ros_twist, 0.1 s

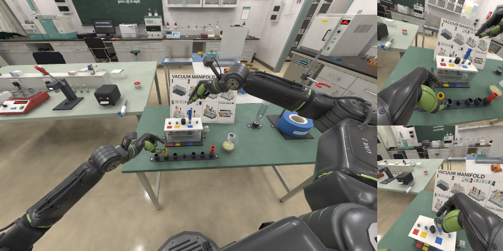R 573 -202 252, 17 62 -77, 96 -27 0, 0, tips 15 38 124, 16 56 126, 6 44 75, -10 41 66, -21 39 60. L 474 -32 104, -8 -76 -65, -100 10 0, 19, tips 14 -23 124, 15 -71 126, 6 -43 74, -10 -40 66, -21 -39 59. Base. Head -19 42. Camera 101 -28 548, 70 -24 -67, -32 -95 0

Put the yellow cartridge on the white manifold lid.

right_twist: {linear: {x: 0.000, y: 0.000, z: 0.000}, angular: {x: 0.00, y: 0.00, z: 0.00}}
right_gripper: {position: 0.000}
right_thumb: {thumb_x: 0.000, thumb_y: 0.000, thumb_z: 0.000}
right_index: {index_x: 0.000, index_y: 0.000, index_z: 0.000}
right_middle: {middle_x: 0.000, middle_y: 0.000, middle_z: 0.000}
right_ring: {ring_x: 0.000, ring_y: 0.000, ring_z: 0.000}
right_little: {little_x: 0.000, little_y: 0.000, little_z: 0.000}
left_twist: {linear: {x: -0.001, y: -0.002, z: -0.005}, angular: {x: 0.00, y: 0.00, z: 0.00}}
left_gripper: {position: 0.020}
left_thumb: {thumb_x: 0.000, thumb_y: 0.000, thumb_z: 0.000}
left_index: {index_x: 0.000, index_y: 0.000, index_z: 0.000}
left_middle: {middle_x: 0.000, middle_y: 0.000, middle_z: 0.000}
left_ring: {ring_x: 0.000, ring_y: 0.000, ring_z: 0.000}
left_little: {little_x: 0.000, little_y: 0.000, little_z: 0.000}
cmd_vel: {linear: {x: 0.000, y: 0.000}, angular: {z: 0.00}}
head: {pan: 0.00, tilt: 0.00}
